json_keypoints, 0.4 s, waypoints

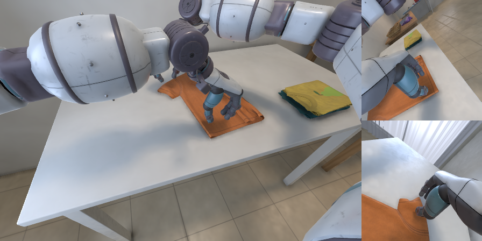R 797 -291 877, 0 0 -100, 16 99 0, 37, tips 21 29 153, 30 86 155, 6 87 155. L 498 -325 876, 1 0 -100, 16 99 0, 37, tips 21 -29 153, 30 -86 154, 6 -87 154. Base. Head -30 46. Camera 250 -40 1222, 60 -35 -72, -50 -86 0
{"right": {"points": [797.1, -291.9, 997.5, 792.1, -319.5, 877.4, 801.2, -263.1, 877.6], "thumb": [21.1, 29.2, 152.8], "index": [29.9, 86.4, 154.6], "middle": [5.8, 87.0, 154.8]}, "left": {"points": [497.2, -324.4, 995.8, 502.4, -296.6, 875.8, 493.3, -352.8, 875.8], "thumb": [21.4, -29.4, 153.3], "index": [29.7, -86.4, 154.2], "middle": [5.7, -87.0, 154.2]}, "base": [0.0, 0.0, 0.000], "head": [-0.526, 0.801]}

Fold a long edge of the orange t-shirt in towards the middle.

{"right": {"points": [792.3, -278.9, 991.9, 787.4, -304.7, 871.5, 796.3, -248.7, 872.4], "thumb": [20.9, 27.8, 152.9], "middle": [5.9, 86.8, 154.3]}, "left": {"points": [499.6, -315.1, 990.0, 504.6, -287.0, 870.1, 495.5, -342.8, 870.0], "thumb": [21.3, -27.9, 153.0], "index": [30.1, -87.1, 154.3], "middle": [5.8, -87.4, 154.4]}}
